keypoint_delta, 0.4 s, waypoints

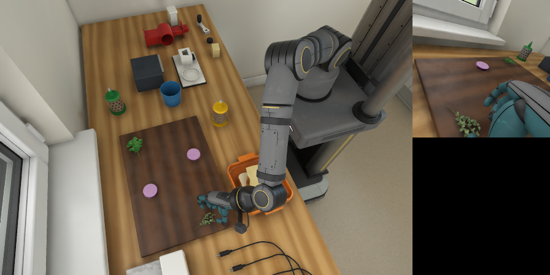R 9 757 212, -26 92 -31, -76 0 65, 30, tips 13 10 91, 13 68 91, 5 37 62. Base. Camera 800, 0 85 53, 100 0 0

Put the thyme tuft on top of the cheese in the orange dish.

R491530493504500496496500501t500500500i500500500m500500500 B500500500
